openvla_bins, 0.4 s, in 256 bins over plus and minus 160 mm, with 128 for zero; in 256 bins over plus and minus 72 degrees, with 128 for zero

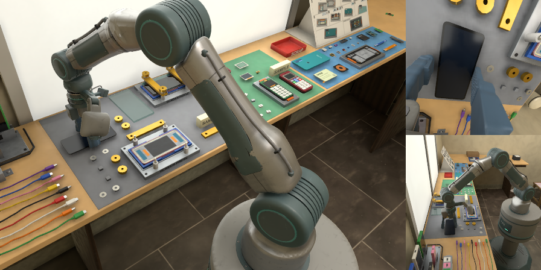R -319 19 1037, 4 81 58, 62 44 -65, 74. Base. Camera 760, 6 -73 -68

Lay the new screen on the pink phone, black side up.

129 125 125 128 128 128 182 128 128 128
